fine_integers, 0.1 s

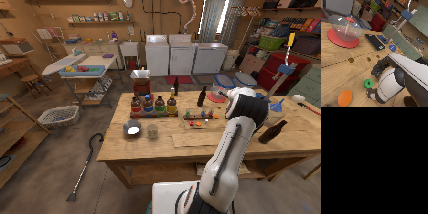R 667 -495 78, 0 0 -100, 44 -90 1, 50, tips 21 31 176, 34 102 178, 9 102 178, -14 57 94, -30 56 85. Base. Camera 26 150 748, 75 -4 -66, -5 -100 0
66729,-49482,7850,30558,7048,38,5014,2124,3068,17643,3368,10177,17778,919,10246,17773,-1397,5717,9358,-3033,5582,8485,0,0,0

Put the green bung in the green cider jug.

66834,-49273,7223,30564,7052,36,5021,2137,3044,17645,3365,10179,17775,916,10248,17769,-1403,5707,9347,-3004,5593,8490,-3,-3,0
